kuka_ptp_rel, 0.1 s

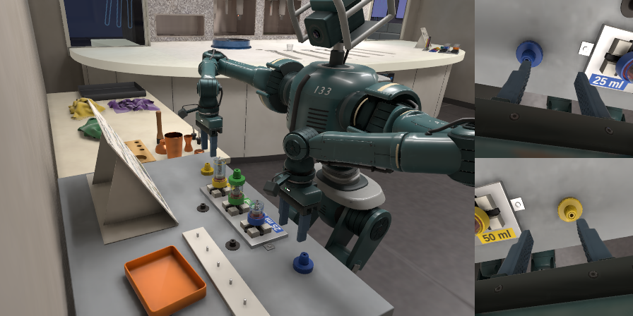R joints 110 68 -111 136 -86 83 -115, 312 -245 104, 0 0 -100, 2 -100 0, 59. L joints 113 63 -118 137 -88 78 72, 310 225 86, 0 0 -100, 0 -100 0, 59. Torso joints 391. Base. Camera 741 735 548, -44 -80 -41, -88 47 3

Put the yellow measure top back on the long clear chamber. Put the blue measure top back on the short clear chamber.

R: PTP_REL {A1 -1.59, A2 1.42, A3 -1.01, A4 -0.04, A5 -2.36, A6 -1.05, A7 -1.14}
L: PTP_REL {A1 -0.79, A2 2.36, A3 -0.92, A4 -0.03, A5 -1.76, A6 -0.15, A7 -1.98}
